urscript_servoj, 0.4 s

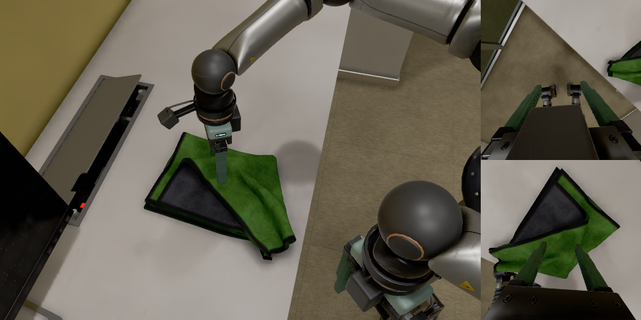R joints 97 65 -104 83 -86 82 34, 470 -427 70, 2 0 -100, -29 -96 -1, 58. L joints 105 1 -89 64 103 -98 65, 473 -31 213, 0 0 -100, 0 -100 0, 80. Torso joints 242. Camera 708 74 798, -30 -53 -79, -86 50 0
servoj([1.6911, 1.1408, -1.8079, 1.4517, -1.5092, 1.4339, 0.5944]) # right
rq_move(69) # right
servoj([1.8382, 0.0097, -1.5487, 1.1163, 1.8021, -1.7087, 1.1264]) # left
rq_move(0) # left
set_torso([0.242])

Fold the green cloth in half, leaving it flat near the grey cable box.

servoj([1.6685, 1.1037, -1.7845, 1.2948, -1.4919, 1.4386, 0.1762]) # right
rq_move(97) # right
